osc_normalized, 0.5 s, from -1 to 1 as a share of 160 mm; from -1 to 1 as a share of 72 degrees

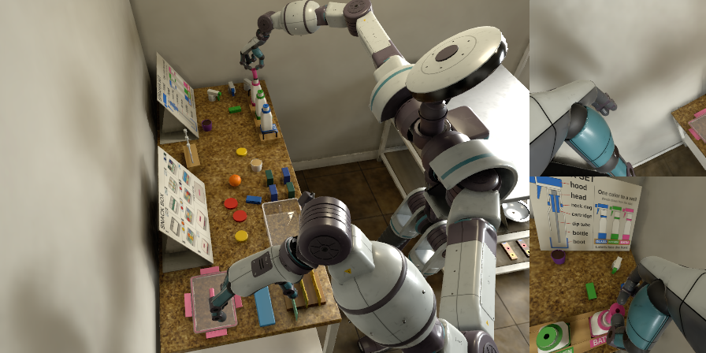R 407 -970 227, -10 26 -96, 78 -58 -23, 9, tips 25 36 134, 27 75 136, 9 56 79. L 663 447 633, 0 0 -100, -100 0 0, 119, tips 21 14 152, 30 -130 154, 6 -130 154. Base. Camera 708 831 1398, -12 -67 -73, -98 21 -3

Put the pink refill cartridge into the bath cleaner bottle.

[0.008, -0.003, -0.047, 0.033, 0.044, 0.000, 1.00, 0.000, 0.000, 0.000, 0.000, 0.000, 0.000, 0.000, 0.000, 0.000, 0.000, 0.000, 0.000, 0.000, 0.000, 0.000, -1.00, 0.000, 0.000, 0.000, 0.000, 0.000, 0.000, 0.000, 0.000, 0.000, 0.000, 0.000, 0.000]
